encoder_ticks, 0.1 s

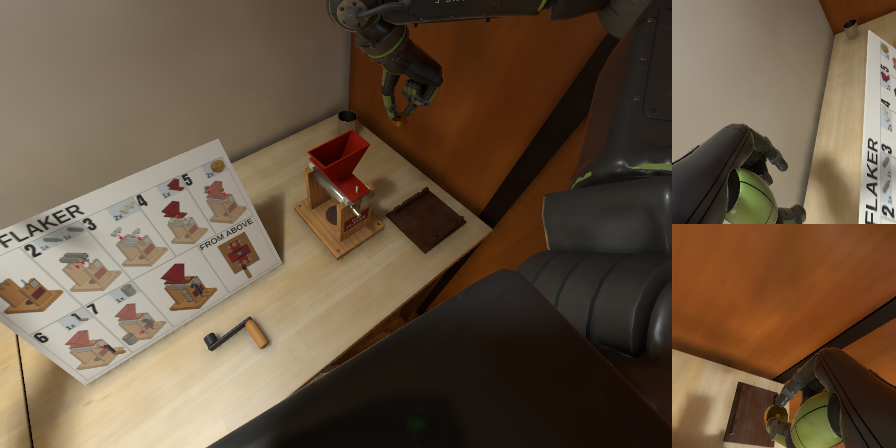R joints 125 51 -123 106 -92 112 -36, 433 -365 1094, 0 -1 -100, -17 -99 1, 6, tips 15 30 124, 16 58 125, 7 45 62, -10 42 56, -22 41 51. L joints 100 54 -86 78 104 -68 -19, 579 281 1130, 1 1 -100, -74 68 0, 25, tips 15 -19 125, 15 -74 125, 7 -43 74, -10 -41 66, -21 -39 60. Torso joints 463. Base. Head -29 56. Camera 86 -35 1419, 49 -27 -83, -49 -87 0
3466,2631,651,3252,999,3317,1643,6,15,30,124,16,58,125,7,45,62,-10,42,56,-22,41,51,3187,2660,1073,2937,3232,1278,1836,25,15,-19,125,15,-74,125,7,-43,74,-10,-41,66,-21,-39,60,463,0,0,2048,1717,2686

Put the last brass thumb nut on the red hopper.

3492,2637,649,3318,979,3294,1592,0,17,43,120,18,48,121,6,45,63,-10,42,57,-21,41,51,3188,2660,1073,2936,3232,1277,1836,24,15,-19,125,15,-74,125,6,-44,74,-10,-41,65,-21,-39,59,462,0,0,2048,1718,2686
